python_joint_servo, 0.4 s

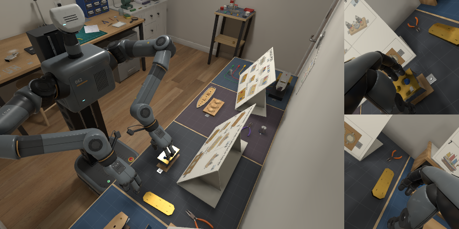R joints 58 84 -62 125 55 -62 64, 583 -232 924, 1 -1 -100, 100 3 1, 60, tips 17 9 124, 27 85 125, 6 85 125, -13 40 66. L joints 104 41 -107 111 59 -65 102, 578 -18 884, 0 8 -100, -100 -1 0, 60, tips 17 -9 124, 27 -87 125, 6 -85 125, -13 -40 67. Torso joints 567. Base. Camera 917 -446 1658, -40 59 -70, 81 59 3
right.servo_j([1.009, 1.462, -1.080, 2.182, 0.960, -1.074, 1.118])
right.gripper.move(0.060)
right.move_thumb(0.017, 0.009, 0.124)
right.move_index(0.027, 0.085, 0.125)
right.move_middle(0.006, 0.085, 0.125)
right.move_ring(-0.013, 0.040, 0.066)
left.servo_j([1.815, 0.718, -1.861, 1.932, 1.026, -1.136, 1.785])
left.gripper.move(0.060)
left.move_thumb(0.017, -0.009, 0.124)
left.move_index(0.027, -0.087, 0.125)
left.move_middle(0.006, -0.085, 0.125)
left.move_ring(-0.013, -0.040, 0.067)
torso.move(0.567)
base.move(0.000, 0.000, 0.000)

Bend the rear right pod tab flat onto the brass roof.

right.servo_j([1.010, 1.461, -1.080, 2.180, 0.960, -1.074, 1.117])
left.servo_j([1.792, 0.703, -1.871, 1.918, 1.007, -1.127, 1.794])
left.gripper.move(0.058)
left.move_thumb(0.017, -0.010, 0.124)
left.move_index(0.026, -0.081, 0.125)
left.move_ring(-0.013, -0.041, 0.066)
